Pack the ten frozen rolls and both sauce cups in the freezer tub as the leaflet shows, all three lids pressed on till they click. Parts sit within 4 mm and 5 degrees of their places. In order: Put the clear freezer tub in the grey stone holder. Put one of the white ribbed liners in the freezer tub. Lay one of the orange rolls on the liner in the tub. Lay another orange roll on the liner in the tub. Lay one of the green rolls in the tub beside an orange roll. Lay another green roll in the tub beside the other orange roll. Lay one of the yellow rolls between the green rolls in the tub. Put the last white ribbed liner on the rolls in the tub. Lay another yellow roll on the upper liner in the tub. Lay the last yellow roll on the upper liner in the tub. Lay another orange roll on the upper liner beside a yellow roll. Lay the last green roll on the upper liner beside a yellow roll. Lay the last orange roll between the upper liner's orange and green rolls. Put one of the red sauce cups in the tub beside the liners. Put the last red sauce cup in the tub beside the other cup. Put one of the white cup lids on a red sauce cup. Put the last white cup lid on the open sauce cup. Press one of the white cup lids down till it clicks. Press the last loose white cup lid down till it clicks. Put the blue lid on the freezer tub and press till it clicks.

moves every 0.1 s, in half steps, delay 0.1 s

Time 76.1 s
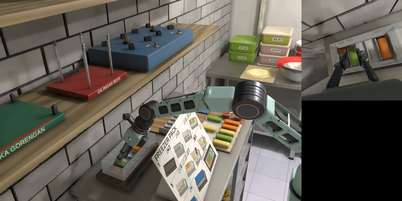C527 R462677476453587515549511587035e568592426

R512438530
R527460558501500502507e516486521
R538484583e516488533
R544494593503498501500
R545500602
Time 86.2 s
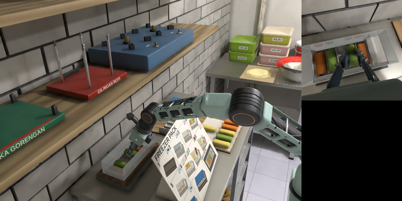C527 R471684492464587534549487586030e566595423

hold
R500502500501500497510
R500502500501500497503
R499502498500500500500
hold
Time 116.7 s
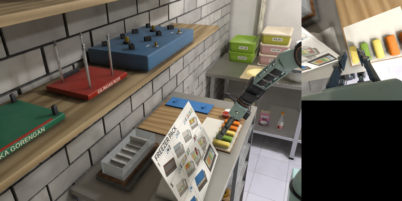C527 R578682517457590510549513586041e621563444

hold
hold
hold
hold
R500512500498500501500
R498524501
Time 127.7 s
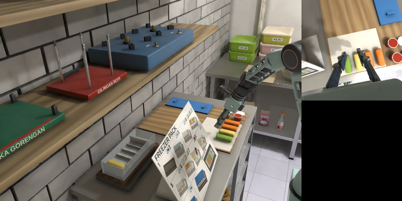C527 R582680539467590528547490587042e614566449

R538514497502502496500
R519512500501502497500
hold
hold
R501500502502500499500
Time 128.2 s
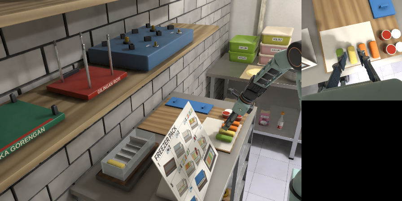C527 R589683538469590531549487586042e618565449

hold
hold
hold
R498512501
R500524500
R501532502
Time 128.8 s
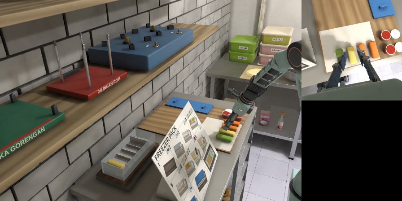C527 R590684539470590532549486586042e617565449

R500534500e481510522
R500528500e483510518
R499520498
R502510499
hold
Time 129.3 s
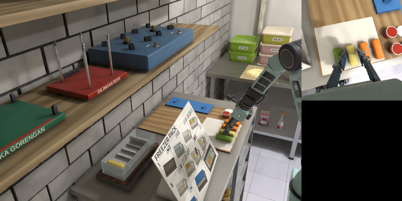C527 R590692539470590532549486586042e614568454

hold
R500500500500500500460
R500500500500500500460
R500500500500500500460
R501500502500500500465
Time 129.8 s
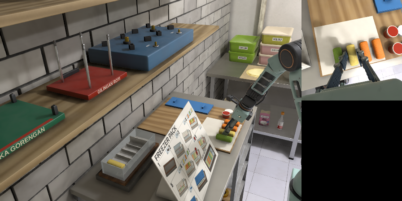C527 R590692539469590532549486586032e614568454

hold
hold
hold
hold
R500480500
R496458500
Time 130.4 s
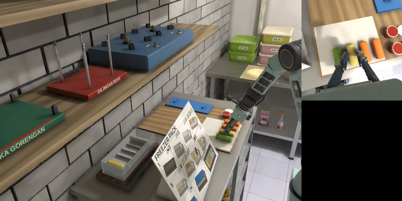C527 R590692539470590532549486586031e614568454

R483442503
R463440509
R434456516502498499500
R409474520
R395490521503498498500
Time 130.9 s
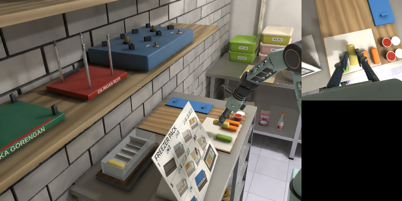C527 R579679541470590532548485587031e614566448

R391496522
R392500521504498500500
R394500520504496500500
R394500520504496500500e433536507
R395502521504498500500e432542508
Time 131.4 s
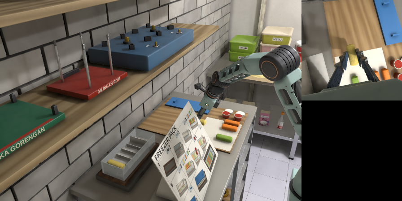C527 R550678547471590533546482587031e598573450

R395504521504498500500e437546509
R392504521506496501500e441548511
R392502516e442550509
R393496506506498501500e444550502
R395486491507500500500
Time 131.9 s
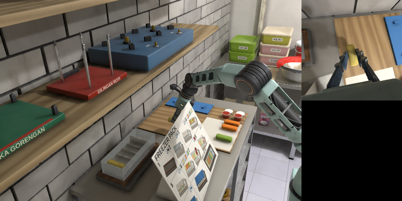C527 R521679552471589535544480588031e580586453

R400478476509500499500
R410468458509502499500
R420464441509502499500
R434458426510502501500
R446460418510504501500
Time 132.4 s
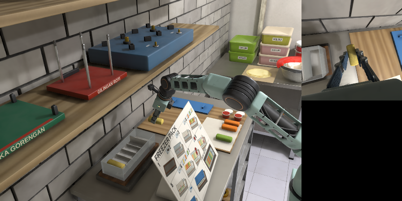C527 R497671541473587542544473585031e568595445

R452462412510504501500
R453470407507502500500e491502423
R454478404504502500500e488510429
R451488408502502496500
R449496412501500494500
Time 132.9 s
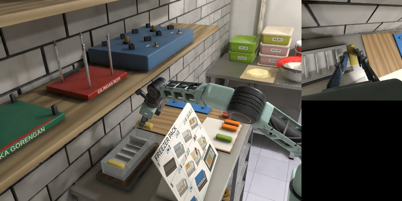C527 R484663516474584548547467582031e566595425

R452504419498500494500
R464508442
R478510464
R489506483497500499500
R496502493
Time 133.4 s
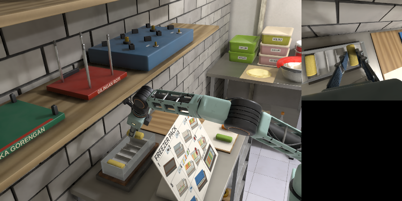C527 R474665500478585548546466582031e562601417

hold
hold
hold
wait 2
R500512500
R500528500499502498500
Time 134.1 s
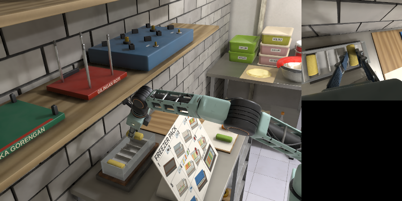C527 R474665500478585547546466582031e562601418

R500538500
R501540502499502498500
R504532502
R502522503
hold
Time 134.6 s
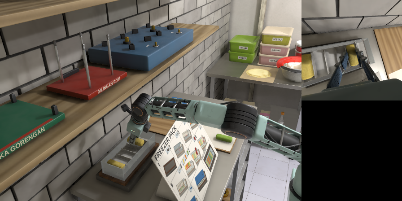C527 R474674500480586547547466582031e560604418

R500504500
hold
hold
R500498500500500500510
R500498500500500500504
